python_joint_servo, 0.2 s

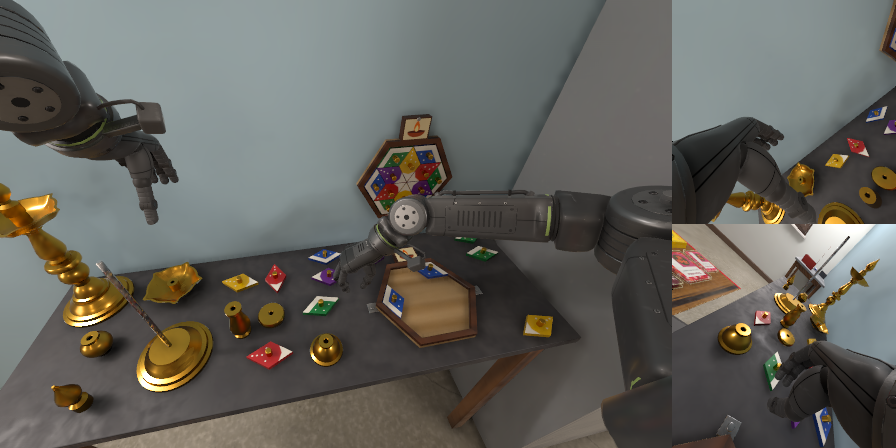R joints 95 53 -110 105 114 -44 -44, 479 -147 79, 0 0 -100, 14 99 0, 22, tips 13 22 104, 20 57 105, 5 56 105, -8 34 56, -18 33 50. L joints 140 43 -115 113 93 -71 67, 503 139 342, 0 0 -100, -100 1 0, 81, tips 13 10 103, 18 -89 104, 3 -90 105, -11 -90 102, -24 -88 86. Torso joints 624. Base. Camera 142 -25 554, 74 -18 -65, -23 -97 0
right.servo_j([1.658, 0.932, -1.920, 1.838, 1.992, -0.767, -0.776])
right.gripper.move(0.022)
right.move_thumb(0.013, 0.022, 0.104)
right.move_index(0.020, 0.057, 0.105)
right.move_middle(0.005, 0.056, 0.105)
right.move_ring(-0.008, 0.034, 0.056)
right.move_little(-0.018, 0.033, 0.050)
left.servo_j([2.443, 0.754, -2.007, 1.966, 1.615, -1.240, 1.164])
left.gripper.move(0.081)
left.move_thumb(0.013, 0.010, 0.103)
left.move_index(0.018, -0.089, 0.104)
left.move_middle(0.003, -0.090, 0.105)
left.move_ring(-0.011, -0.090, 0.102)
left.move_little(-0.024, -0.088, 0.086)
torso.move(0.624)
base.move(0.000, 0.000, 0.000)

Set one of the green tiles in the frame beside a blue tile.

right.servo_j([1.617, 0.735, -1.889, 1.727, 2.029, -0.764, -0.812])
right.move_middle(0.005, 0.057, 0.105)
right.move_little(-0.017, 0.033, 0.050)
left.servo_j([2.445, 0.753, -2.006, 1.967, 1.617, -1.242, 1.166])
